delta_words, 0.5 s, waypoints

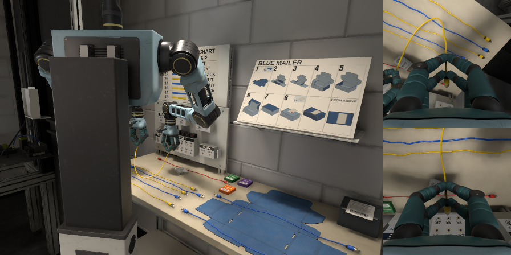R -107 381 1229, 0 100 0, -75 0 66, 0, tips 19 -6 129, 19 4 129, -19 7 129, -19 -8 130. L -274 343 1211, 0 100 0, -96 0 27, 0, tips 19 5 131, 19 -5 132, -19 -9 130, -19 6 129. Base. Camera 520, 0 21 98, 100 -2 0

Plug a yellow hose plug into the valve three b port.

R right 1 tipaway 0t500512494i500482490m500481490r500521488 L right 1 tipaway 0 open 1t500483491i500526484m500520489r500481490 B500500500
